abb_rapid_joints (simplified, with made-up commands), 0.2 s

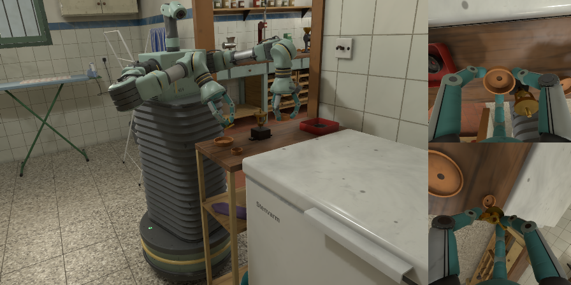R joints 86 43 -72 132 105 -119 142, 494 -163 123, 55 7 -83, 80 -34 50, 26, tips 0 -43 146, 8 6 147, -8 6 147. L joints 101 15 -96 73 -115 110 -60, 576 67 100, 0 0 -100, 15 -99 0, 51, tips 0 33 146, 30 -17 146, -29 -17 146. Torso joints 266. Base. Camera 1209 -944 430, -67 66 -34, 72 69 -6
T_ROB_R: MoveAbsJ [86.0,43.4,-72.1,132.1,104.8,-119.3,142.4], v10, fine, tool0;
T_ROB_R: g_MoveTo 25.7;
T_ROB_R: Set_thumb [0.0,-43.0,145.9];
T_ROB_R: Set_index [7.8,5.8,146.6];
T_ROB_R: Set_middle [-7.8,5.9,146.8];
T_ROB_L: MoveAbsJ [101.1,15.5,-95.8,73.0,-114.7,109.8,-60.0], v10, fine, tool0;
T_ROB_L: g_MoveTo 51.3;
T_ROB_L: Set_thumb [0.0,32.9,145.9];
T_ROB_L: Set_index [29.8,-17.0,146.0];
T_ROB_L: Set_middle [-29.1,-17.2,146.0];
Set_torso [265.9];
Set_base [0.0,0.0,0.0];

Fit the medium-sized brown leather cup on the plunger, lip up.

T_ROB_R: g_MoveTo 10.4;
T_ROB_R: Set_thumb [0.0,-36.2,144.9];
T_ROB_R: Set_index [-7.3,1.7,138.5];
T_ROB_R: Set_middle [8.0,1.5,138.7];
T_ROB_L: MoveAbsJ [106.2,16.1,-93.3,78.8,-113.6,115.4,-46.0], v300, fine, tool0;
T_ROB_L: g_MoveTo 36.6;
T_ROB_L: Set_thumb [0.0,24.1,143.4];
T_ROB_L: Set_index [18.3,-10.5,142.2];
T_ROB_L: Set_middle [-18.1,-10.6,142.6];
